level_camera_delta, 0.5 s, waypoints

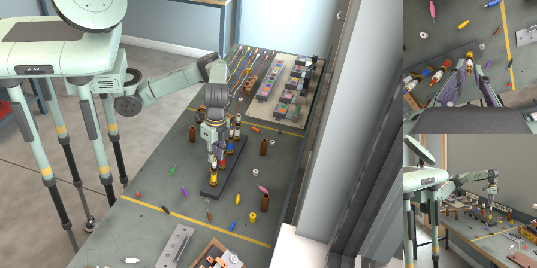R 43 833 879, 0 100 0, -69 0 -72, 18. Base. Camera 1854, 0 64 77, 100 0 0

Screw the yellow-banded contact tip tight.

R502499500500376500500
